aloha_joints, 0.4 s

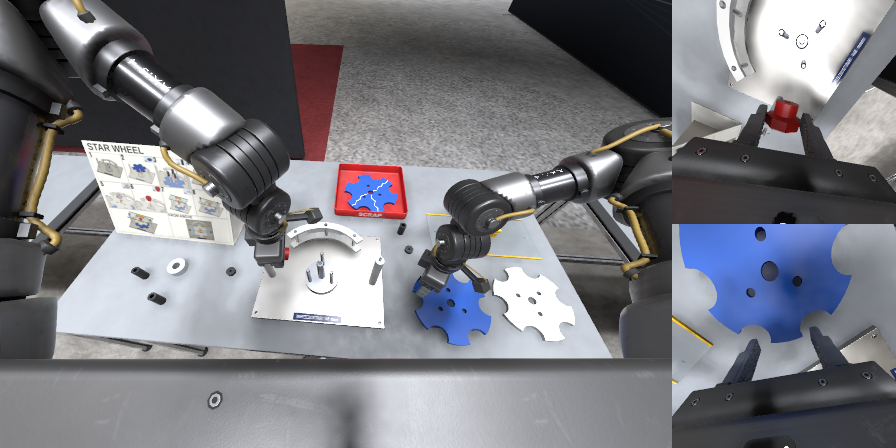R joints 90 36 -117 134 -70 -19 129, 352 -245 55, 0 0 -100, -83 56 0, 70. L joints 117 8 -117 139 -64 -2 -51, 371 131 183, 14 7 -99, -99 -7 -14, 46. Torso joints 785. Base. Head 0 54. Camera 124 1 639, 58 0 -81, 0 -100 0
[2.035, 0.139, -2.037, 2.421, -1.112, -0.039, -0.888, 0.42, 1.564, 0.631, -2.046, 2.345, -1.218, -0.333, 2.253, 0.63, 0.785, 0.000, 0.000, 0.000, -0.001, 0.948]

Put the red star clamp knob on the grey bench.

[2.082, 0.476, -2.067, 2.340, -1.085, 0.160, -0.430, 0.33, 1.563, 0.628, -2.047, 2.345, -1.219, -0.334, 2.256, 0.63, 0.786, 0.000, 0.000, 0.000, -0.001, 0.948]
